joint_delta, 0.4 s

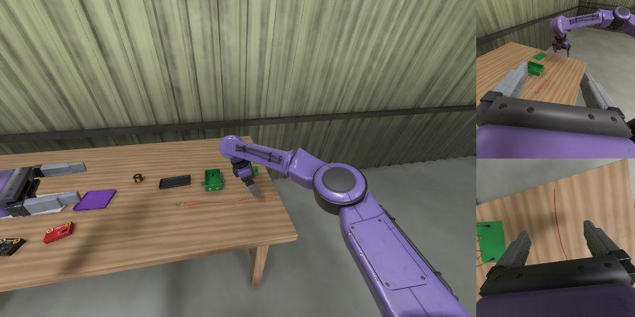R joints 106 4 64 53 -38 -122 -4, 612 -119 95, -1 -43 -90, -100 1 0, 94. L joints 138 104 64 107 -5 -80 138, 447 352 309, 42 -88 -19, -91 -41 -11, 94. Torso joints 642. Camera 137 -7 575, 81 -7 -59, -9 -100 0

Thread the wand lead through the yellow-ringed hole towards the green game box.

R488514499514476524488460 L500500500500500501500500
